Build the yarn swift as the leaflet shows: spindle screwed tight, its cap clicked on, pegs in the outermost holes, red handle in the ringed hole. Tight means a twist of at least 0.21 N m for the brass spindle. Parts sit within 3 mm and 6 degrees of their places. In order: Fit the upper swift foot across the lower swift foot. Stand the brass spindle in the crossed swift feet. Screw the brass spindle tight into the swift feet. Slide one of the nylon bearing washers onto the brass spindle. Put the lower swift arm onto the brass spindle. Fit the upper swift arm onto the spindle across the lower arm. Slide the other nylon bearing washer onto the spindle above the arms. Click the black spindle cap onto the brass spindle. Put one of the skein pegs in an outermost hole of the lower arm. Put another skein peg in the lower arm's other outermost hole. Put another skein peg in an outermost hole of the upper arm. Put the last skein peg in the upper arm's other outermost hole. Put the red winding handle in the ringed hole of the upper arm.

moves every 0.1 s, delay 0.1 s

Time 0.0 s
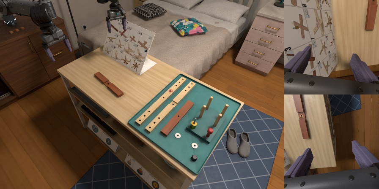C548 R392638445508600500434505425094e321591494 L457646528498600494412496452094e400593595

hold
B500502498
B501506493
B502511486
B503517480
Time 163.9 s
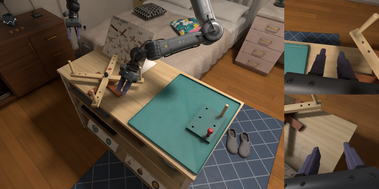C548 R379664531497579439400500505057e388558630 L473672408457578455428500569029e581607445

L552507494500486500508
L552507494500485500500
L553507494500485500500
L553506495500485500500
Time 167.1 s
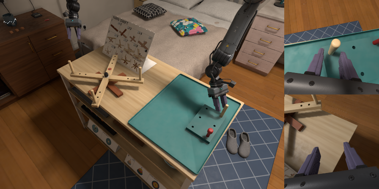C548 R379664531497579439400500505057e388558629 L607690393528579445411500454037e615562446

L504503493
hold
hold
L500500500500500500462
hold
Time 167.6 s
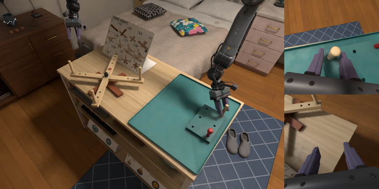C548 R379664531497579439400500505057e388558629 L608691391528579445411500454037e615564447

hold
hold
hold
hold
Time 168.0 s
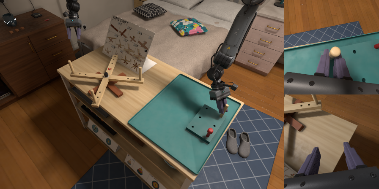C548 R379664531497579439400500505057e388558629 L608691390528579445411500454014e615564447

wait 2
L500492500
L500483500
L500479499
L499480501500501500500
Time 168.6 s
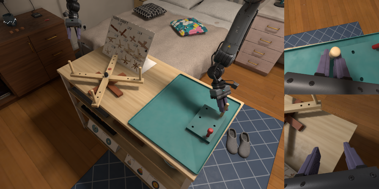C548 R379664531497579439400500505057e388558630 L608688391528579445411500454014e615560445

L490478507500505500500
L479476514500509500500
L467481521500513500500
L459488528500516500500
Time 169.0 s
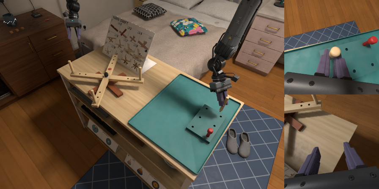C548 R379664531497579439400500505057e388558630 L604678394524579443408500461014e612548441

L455492531500518500500e495495495
L456494531500518500500
L458496529500518500500
L459497529500519500500
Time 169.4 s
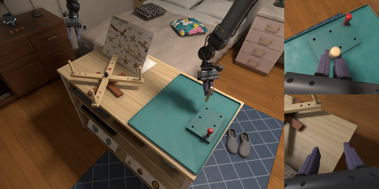C548 R379664531497579439400500505057e388558629 L585673407509579439401500485014e610545439

L460497528500519501500
L461497527499519501500
L463498527499519500500
L464498527500519500500
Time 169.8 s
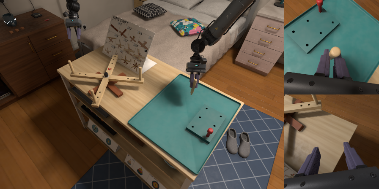C548 R379664531497579439400500505057e388558629 L567672419492579439401500514014e613552442

L464497527500519500500
L464497527500519500500
L465498527500518500500
L466498526500518501500
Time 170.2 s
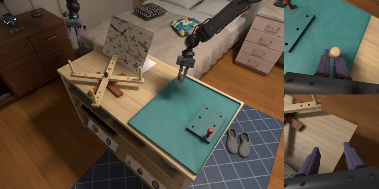C548 R379664531497579439400500505057e388558629 L551670431475579444409501541014e616559447

L466498527500519501500
L466497527500519500500
L466497527501519500500
L467498527501519500500
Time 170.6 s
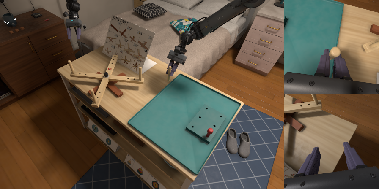C548 R379664531497579439400500505057e388558629 L536669443460579453424501565014e618566451

L467497527500519500500
L468497528500518500500
L468497529501518501500
L467497529501519501500
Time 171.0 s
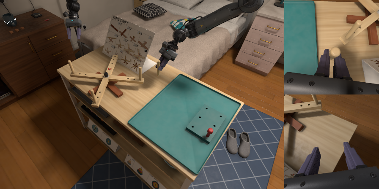C548 R379664531497579439400500505057e388558629 L521668455449579466445501584014e619573455

L467498529500519500500
L467498529500518500500
L467498530501518500500
L467498530501519500500
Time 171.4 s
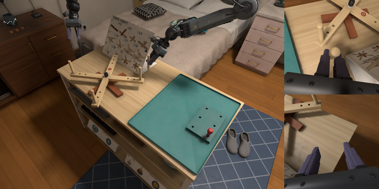C548 R379664531497579439400500505057e388558629 L507667468441579482471501596014e617583458

L466499531500519500500
L465500532500518500500
L464501533501518500500
L464501534501519500500
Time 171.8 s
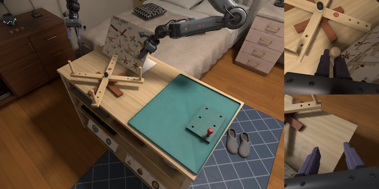C548 R379664531497579439400500505057e388558629 L491667482438579499499501600014e609597461

L463502535501519499500
L461505536500518499500
L460507535500517500500
L462508534501516500500e450530509
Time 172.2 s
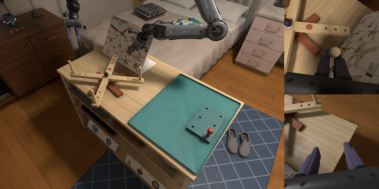C548 R379664531497579439400500505057e388558629 L475668498441579516527500596014e591614462

L470507528501512500500
L478506521500509500500
L489504510
hold
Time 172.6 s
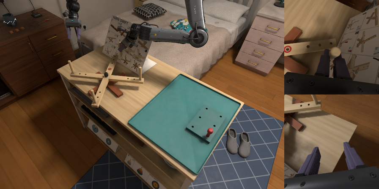C548 R379664531497579439400500505057e388558629 L461671510445579528546500589014e573624465

L501500500
hold
hold
L489501504
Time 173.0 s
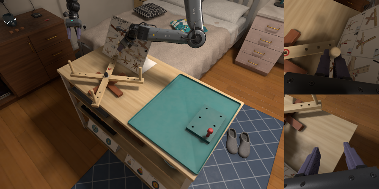C548 R379664531497579439400500505057e388558629 L460671511445579528546500589014e572624465

L478503508
L474504510
L478505508
L489505504
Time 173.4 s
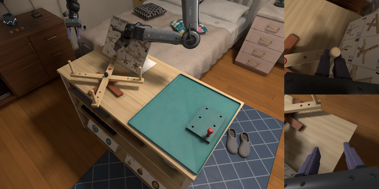C548 R379664531497579439400500505057e388558629 L452673514445579528546500589014e564627468

L497504501
L501504500
L501503500
L500502500
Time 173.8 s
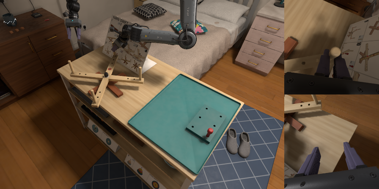C548 R379664531497579439400500505057e388558629 L449675515445579528546500589014e561628469

L500502500
L500503500
L500504499
L500506499
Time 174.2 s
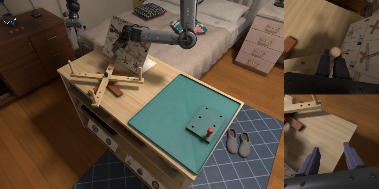C548 R379664531497579439400500505057e388558629 L450676515445579528546500589014e562628469

L500508500
L500506500
hold
hold
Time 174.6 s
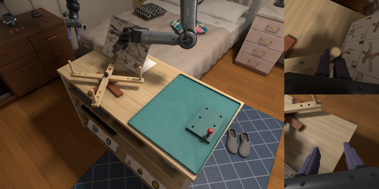C548 R379664531497579439400500505057e388558629 L449679515445579528546500589014e562628469

hold
hold
hold
L499500500
hold
hold
hold
L500500500500500500514
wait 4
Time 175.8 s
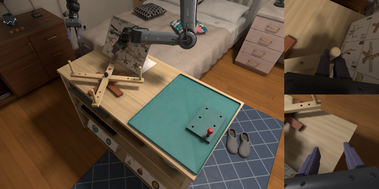C548 R379664531497579439400500505057e388558629 L449679515445579528546500589014e562628469

hold
hold
hold
L507490497
L514481493e512497495
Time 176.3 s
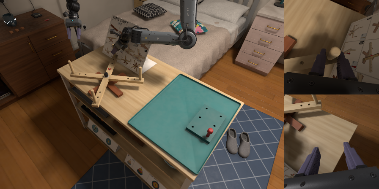C548 R379664531497579439400500505057e388558629 L449679515445579528546500589028e562628469

L521477487500497500500e520494494
L526477483500494500500e528490492
L532483475500490500500
L537490468499487501500
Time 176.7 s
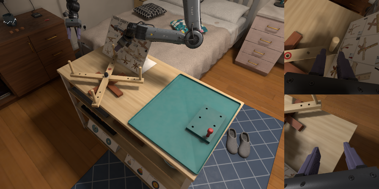C548 R379664531497579439400500505057e388558630 L458669510444579526542500591028e571625466

L540495464499485501500
L540499462499483501500
L538501462499482501500
L537503461499482502500
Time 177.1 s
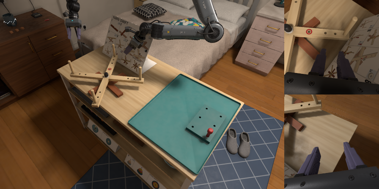C548 R379664531497579439400500505057e388558630 L475666494439578512521502598028e593613462

L536504461499482502500
L536504461498482501500
L534504462498482501500
L533505462499481501517
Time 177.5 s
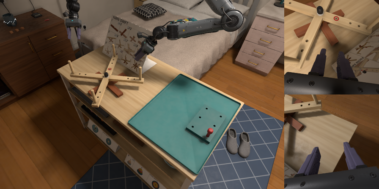C548 R379664531497579439400500505057e388558630 L489667479436577496497503600028e610596460

L532505462499481501500
L531505463498482502500
L531505464498482501500
L531504464499481501500
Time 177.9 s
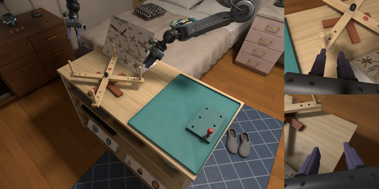C548 R379664531497579439400500505057e388558630 L506669461439575475466504594032e616585458

L530505463499481501500
L530505463498482501500
L530504463498482501500
L530504464499481501500
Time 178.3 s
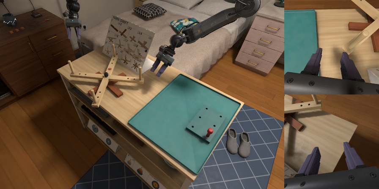C548 R379664531497579439400500505057e388558630 L519671444448574458441505581045e618578456

L530504463499481501500
L530504463499482501500
L530504462499482501500
L530504461499482501500
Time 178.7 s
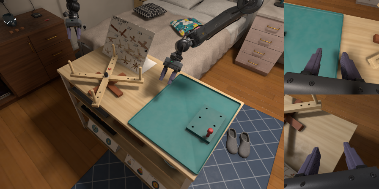C548 R379664531497579439400500505057e388558630 L533673428460572444421504561045e618573454

L530504461499482501500
L531504461499481501500
L532504460499481501500e500497499
L532504459499482500500e499498498
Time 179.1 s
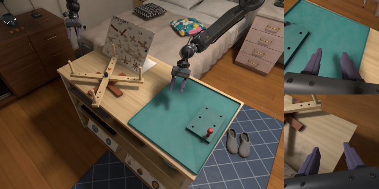C548 R379664531497579439400500505057e388558630 L546675411476571434407503536045e617570452

L533504459499482500500
L533504457499482501500
L533505456499483501500
L533506457499483501500
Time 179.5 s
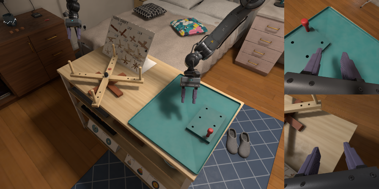C548 R379664531497579439400500505057e388558630 L561677392495570428400502509045e617569451

L533507459499484501500
L532507461500486500500
L527507468500489500500
L519506478500493501500
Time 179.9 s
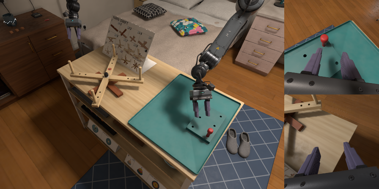C548 R379664531497579439400500505057e388558630 L575680373511569428401501485045e616575452

L510504490500496500500
L503501497
hold
hold
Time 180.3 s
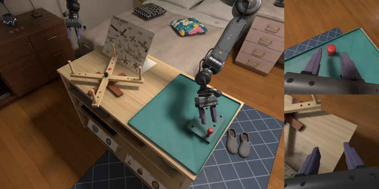C548 R379664531497579439400500505057e388558630 L581682367516569429402500478045e615579452

L501506494
L502513488
L502516487
L503517488
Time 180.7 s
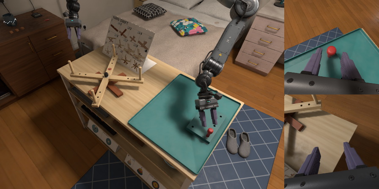C548 R379664531497579439400500505057e388558630 L581685364516569429402500478045e613583453

L503515491
L501512494
L500507497
L500502499
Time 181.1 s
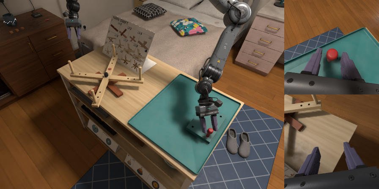C548 R379664531497579439400500505057e388558630 L582691360516569429402500478045e609591454

hold
L500500500500500500460
L500500500500500500460
L500500500500500500460
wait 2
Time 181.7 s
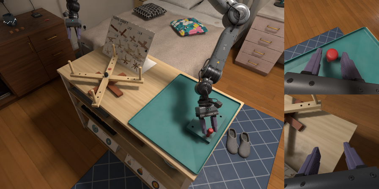C548 R379664531497579439400500505057e388558630 L582692360516569429402500478045e609591454

L500500500500500500469
hold
hold
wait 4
L500492500
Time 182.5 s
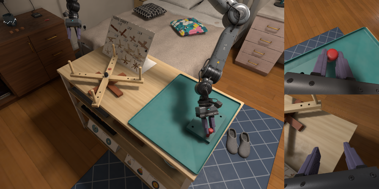C548 R379664531497579439400500505057e388558630 L582692360516569429402500478023e609591454

L500484500
L500480499
L499480501500501500500
L491477507500502500500
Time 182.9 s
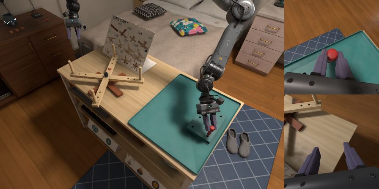C548 R379664531497579439400500505057e388558630 L582685360516568429402500479023e611586453

L481476514500504500500
L469479522500507500500
L461484528500510500500
L458489531500512500500
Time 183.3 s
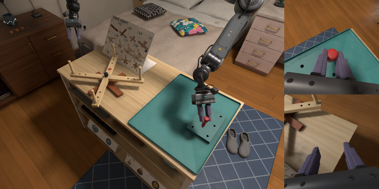C548 R379664531497579439400500505057e388558630 L572675367510568428401500487023e615575450

L457491532500512501500
L456492532500512501500
L456493532500513500500
L456494533500514500500e501510506
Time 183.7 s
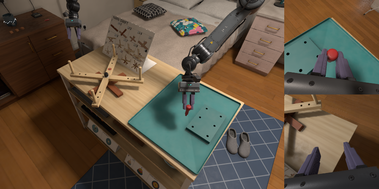C548 R379664531497579439400500505057e388558630 L553671382496569427400500505023e615571449

L456494533500515500500
L456494533500515500500
L456494533500515500500
L457495534500516501500
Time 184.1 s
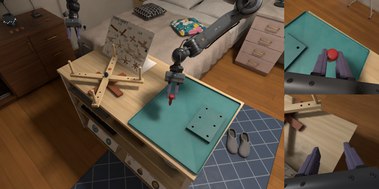C548 R379664531497579439400500505057e388558629 L533668397480569430404501528023e615577451

L456495534500516501500
L456495534500516500500
L456496535500516500500
L457496535500516501500
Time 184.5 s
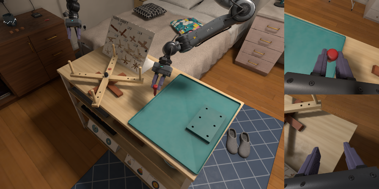C548 R379664531497579439400500505057e388558629 L514666412464569437413501550023e613585454

L457495535500516501500
L458496535500516500500
L457497536500516500500
L457498536501516500500
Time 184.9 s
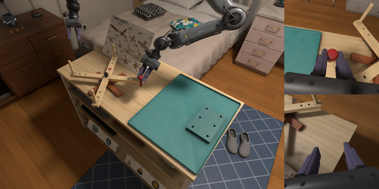C548 R379664531497579439400500505057e388558629 L495664428449568447428500570023e608595457

L458498536501515500500
L458498536500515500500
L458500537500515500500
L458502537500514500500e474526509
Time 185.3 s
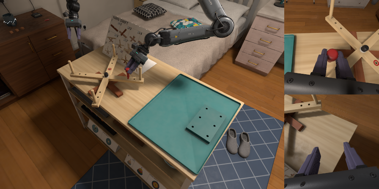C548 R379664531497579439400500505057e388558629 L476663444439569461446501584023e599606459

L458503536501513500500e471526510
L459505536501513500500
L460508536500513501500
L461511535500512501500
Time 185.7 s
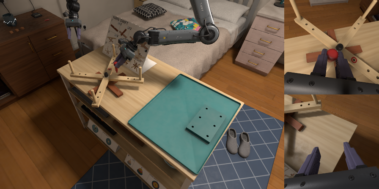C548 R379664531497579439400500505057e388558629 L457665460432569474464500593023e586618463

L462513533500510500500
L469513527500508500500
L479511519500506500500
L490506510
